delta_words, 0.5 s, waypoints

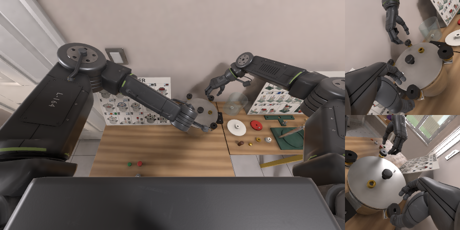R 224 480 429, 0 100 -1, -100 0 -9, 42, tips 13 12 104, 20 67 105, 5 67 106, -9 33 56, -18 33 50. L 75 484 270, 0 100 0, -30 0 -95, 42, tips 13 -12 104, 20 -67 105, 5 -67 105, -8 -34 55, -18 -33 50. Base. Head 0 58. Camera 679, 0 85 53, 100 0 0

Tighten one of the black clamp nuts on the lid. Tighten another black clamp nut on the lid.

R left 1 down 3 away 6 ccw 3 open 1t500500500i500500500r500500500l501500499 L right 1 near 1 tipaway 0 open 1m500499500r500500499l500500500 B500500500
